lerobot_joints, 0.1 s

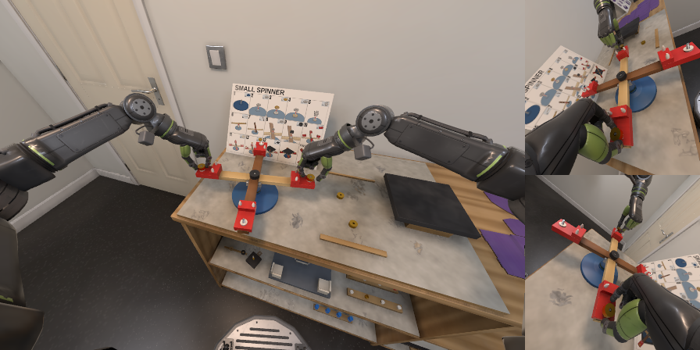R joints 93 46 -88 93 109 -61 -28, 505 -125 134, 0 0 -100, 31 95 0, 20, tips 15 22 124, 15 71 125, 7 43 74, -10 40 66, -22 39 59. L joints 91 53 -85 84 113 -67 -40, 533 229 137, 0 0 -100, -38 92 0, 9, tips 15 -29 124, 16 -62 126, 7 -44 64, -10 -41 57, -22 -41 51. Torso joints 379. Base. Head 3 44. Camera 105 5 512, 72 4 -69, 5 -100 0
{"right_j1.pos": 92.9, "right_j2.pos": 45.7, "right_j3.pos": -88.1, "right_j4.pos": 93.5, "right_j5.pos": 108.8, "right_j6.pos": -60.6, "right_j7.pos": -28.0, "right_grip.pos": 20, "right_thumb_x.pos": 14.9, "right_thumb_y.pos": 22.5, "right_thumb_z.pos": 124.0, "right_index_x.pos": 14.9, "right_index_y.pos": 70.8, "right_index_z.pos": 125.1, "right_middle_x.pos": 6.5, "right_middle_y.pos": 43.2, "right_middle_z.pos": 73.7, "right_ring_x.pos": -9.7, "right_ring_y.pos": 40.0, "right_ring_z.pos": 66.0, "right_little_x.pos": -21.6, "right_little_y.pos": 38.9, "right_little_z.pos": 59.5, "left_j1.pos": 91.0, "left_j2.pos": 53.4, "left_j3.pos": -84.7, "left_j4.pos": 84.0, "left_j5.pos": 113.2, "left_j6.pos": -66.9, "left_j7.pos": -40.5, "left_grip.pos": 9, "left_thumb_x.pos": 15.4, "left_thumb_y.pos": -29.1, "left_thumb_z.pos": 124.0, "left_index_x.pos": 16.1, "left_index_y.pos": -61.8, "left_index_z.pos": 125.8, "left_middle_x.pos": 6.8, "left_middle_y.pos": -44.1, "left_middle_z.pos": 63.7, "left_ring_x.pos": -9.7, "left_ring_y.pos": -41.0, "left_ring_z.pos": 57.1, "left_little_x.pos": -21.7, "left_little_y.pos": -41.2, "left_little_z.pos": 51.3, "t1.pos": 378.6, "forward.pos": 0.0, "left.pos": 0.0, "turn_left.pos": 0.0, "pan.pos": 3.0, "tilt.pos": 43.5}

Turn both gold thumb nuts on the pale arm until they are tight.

{"right_j1.pos": 86.5, "right_j2.pos": 39.4, "right_j3.pos": -78.7, "right_j4.pos": 81.5, "right_j5.pos": 115.7, "right_j6.pos": -76.6, "right_j7.pos": -54.8, "right_grip.pos": 20, "right_thumb_x.pos": 15.1, "right_thumb_y.pos": 22.0, "right_thumb_z.pos": 123.8, "right_index_x.pos": 14.7, "right_index_y.pos": 70.6, "right_index_z.pos": 125.1, "right_middle_x.pos": 5.7, "right_middle_y.pos": 43.2, "right_middle_z.pos": 73.7, "right_ring_x.pos": -9.8, "right_ring_y.pos": 40.0, "right_ring_z.pos": 65.7, "right_little_x.pos": -21.4, "right_little_y.pos": 38.8, "right_little_z.pos": 59.5, "left_j1.pos": 88.4, "left_j2.pos": 45.8, "left_j3.pos": -80.3, "left_j4.pos": 70.4, "left_j5.pos": 120.0, "left_j6.pos": -82.7, "left_j7.pos": -66.7, "left_grip.pos": 0, "left_thumb_x.pos": 16.7, "left_thumb_y.pos": -44.6, "left_thumb_z.pos": 119.3, "left_index_x.pos": 18.0, "left_index_y.pos": -45.2, "left_index_z.pos": 119.8, "left_middle_x.pos": 6.8, "left_middle_y.pos": -45.1, "left_middle_z.pos": 62.6, "left_ring_x.pos": -9.8, "left_ring_y.pos": -41.1, "left_ring_z.pos": 56.9, "left_little_x.pos": -21.4, "left_little_y.pos": -41.3, "left_little_z.pos": 50.9, "t1.pos": 381.3, "forward.pos": 0.0, "left.pos": 0.1, "turn_left.pos": 0.0, "pan.pos": 3.1, "tilt.pos": 43.5}
